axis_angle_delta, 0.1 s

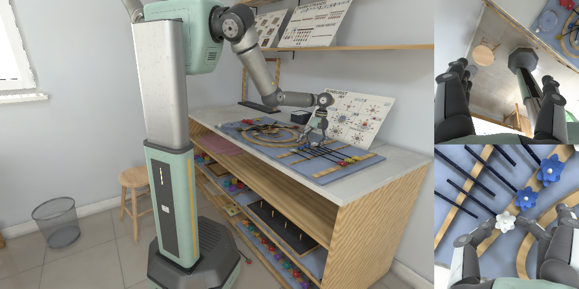R 457 -516 836, -11 5 -99, -26 96 8, 34, tips 0 -27 145, 23 87 140, 0 25 147, -23 90 139. L 410 330 1315, 0 0 -100, 0 -100 0, 126, tips 0 76 145, 23 -74 147, 0 -74 147, -23 -74 147. Base. Camera -782 -694 1308, 77 50 -38, 54 -84 -2

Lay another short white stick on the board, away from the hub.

right position: 0.0 0.0 0.0; gripper: 4.6; thumb: 0.0 -0.8 0.0; index: 0.0 0.8 -0.5; middle: 0.0 0.6 0.0; ring: 0.0 0.7 -0.5
left position: 0.0 0.0 0.0
base: 0.0 0.0 0.0
